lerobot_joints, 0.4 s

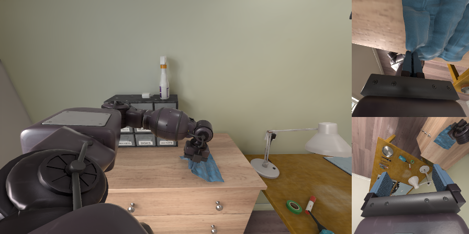R joints 134 44 -82 81 -45 103 -109, 459 14 566, 0 0 -100, 0 100 0, 94. L joints 50 75 -57 118 -98 95 98, 462 342 83, -14 15 -98, 69 -69 -21, 2. Torso joints 298. Camera 129 69 498, 61 69 -40, 75 -66 0
{"right_j1.pos": 134.5, "right_j2.pos": 43.6, "right_j3.pos": -81.7, "right_j4.pos": 81.3, "right_j5.pos": -45.5, "right_j6.pos": 103.3, "right_j7.pos": -108.9, "right_grip.pos": 100, "left_j1.pos": 50.5, "left_j2.pos": 75.1, "left_j3.pos": -56.9, "left_j4.pos": 117.7, "left_j5.pos": -98.2, "left_j6.pos": 94.6, "left_j7.pos": 97.8, "left_grip.pos": 2, "t1.pos": 298.1}

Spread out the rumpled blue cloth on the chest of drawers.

{"right_j1.pos": 134.4, "right_j2.pos": 43.6, "right_j3.pos": -81.7, "right_j4.pos": 81.3, "right_j5.pos": -45.5, "right_j6.pos": 103.2, "right_j7.pos": -108.9, "right_grip.pos": 100, "left_j1.pos": 58.6, "left_j2.pos": 67.6, "left_j3.pos": -60.6, "left_j4.pos": 111.2, "left_j5.pos": -95.9, "left_j6.pos": 103.5, "left_j7.pos": 99.9, "left_grip.pos": 0, "t1.pos": 298.6}
